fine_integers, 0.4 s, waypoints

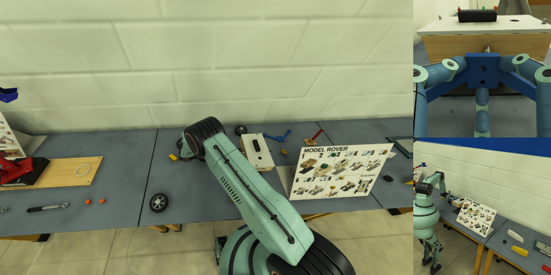R 445 35 119, -1 -100 -4, -86 3 -52, 43, tips 0 -29 146, 26 16 146, -25 14 146. Base. Camera 43 205 767, 62 -4 -78, -7 -100 0
44457,3515,11874,9080,-16357,15613,4308,0,-2933,14631,2624,1553,14607,-2495,1441,14576,0,0,0

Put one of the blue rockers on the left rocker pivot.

43766,2309,11864,9119,-16166,15586,2860,0,-2134,14385,1645,976,14253,-1659,960,14298,-10,-13,0
